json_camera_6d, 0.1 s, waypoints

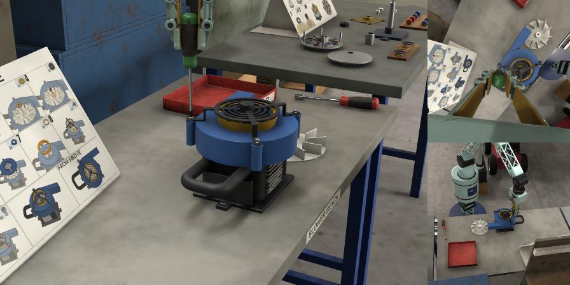R -45 -199 1174, 0 92 40, 100 2 -3, 30. Base. Camera 603, 0 -92 -40
{"arm": {"position": [-0.045, -0.199, 1.174], "rotation": [0.035, -0.402, 0.915, 0.999, 0.018, -0.030], "gripper": 0.030}, "base": [0.000, 0.000, 0.000]}

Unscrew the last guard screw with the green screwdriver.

{"arm": {"position": [-0.045, -0.196, 1.175], "rotation": [-0.191, -0.394, 0.899, 0.982, -0.074, 0.176], "gripper": 0.000}, "base": [0.000, 0.000, 0.000]}
